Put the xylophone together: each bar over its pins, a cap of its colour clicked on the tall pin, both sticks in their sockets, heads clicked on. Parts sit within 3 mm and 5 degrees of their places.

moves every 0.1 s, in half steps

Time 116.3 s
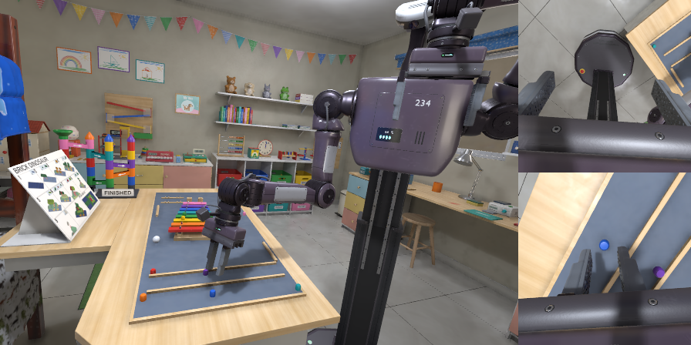C512 R478600401485597479419500559028e558557466 L582493376500600500410500544110e661412396

hold
R503514500
R502532499
R500552497
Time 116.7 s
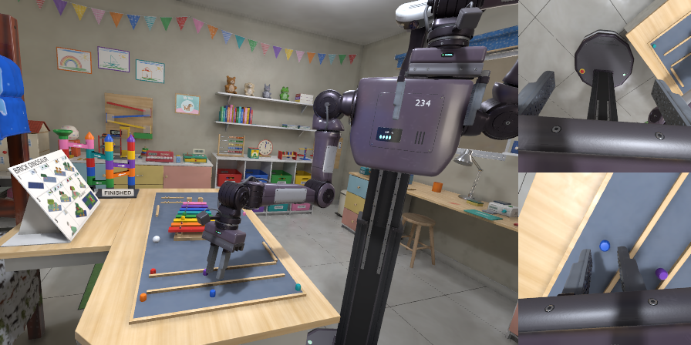C512 R478604401485597479419500559028e558557467 L582492376500600500410500544110e661412396

R500564497
R502554499498500501500
R501536502
R503516500
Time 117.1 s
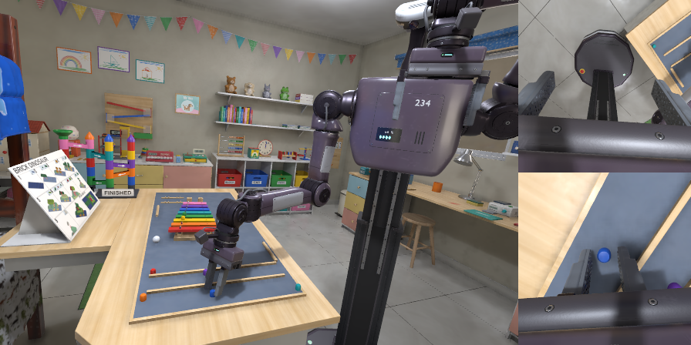C512 R478616401485597479419500559028e555557470 L582492376500600500410500544110e661412396

R504504502
hold
hold
R502496499500500500472
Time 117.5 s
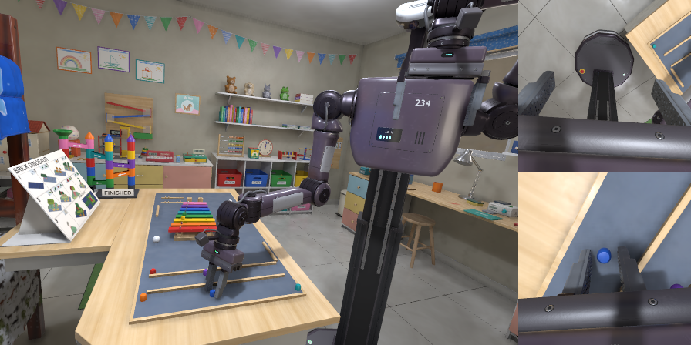C512 R478616401485597479419500559028e555557470 L582492376500600500410500544110e661412396

hold
R501498502
hold
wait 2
R503496500
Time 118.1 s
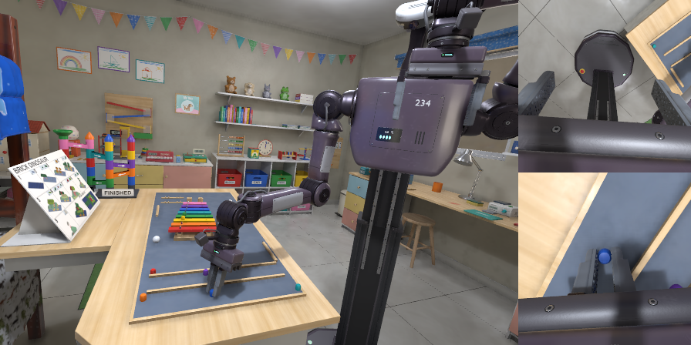C512 R478616401485597479419500559015e555557470 L582492376500600500410500544110e661412396

R503480500
R501460504500502500500
R494438519500510500500
R486426541501520502500
